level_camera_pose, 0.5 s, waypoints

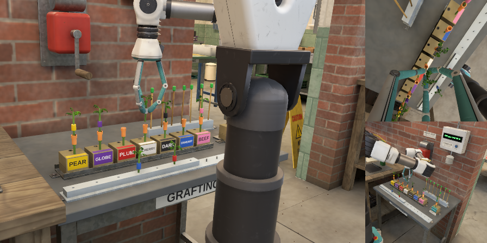R -96 244 1003, 0 100 0, 60 0 -80, 7, tips 0 -9 199, 9 6 199, -9 4 199. Camera 401, 1 27 96, 100 -5 0
R476561501500600500560500420007t500500500i500500500m500500500

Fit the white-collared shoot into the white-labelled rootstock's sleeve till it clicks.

R476567501500600500560500420022t500520492i473485487m527485486
